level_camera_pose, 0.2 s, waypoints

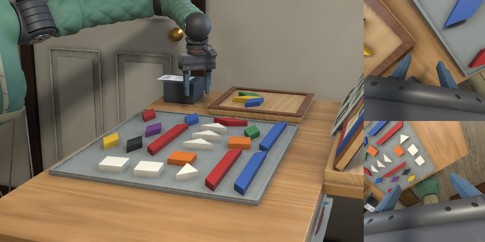R -165 60 1197, 0 100 0, -63 0 -77, 110. L 49 434 1745, 1 100 0, -95 1 -30, 58. Camera 508, 0 29 96, 100 0 0
R459515549500600500437500423110 L512609686501600500405501470058

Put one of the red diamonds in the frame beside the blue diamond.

L500608679500600499406500467058
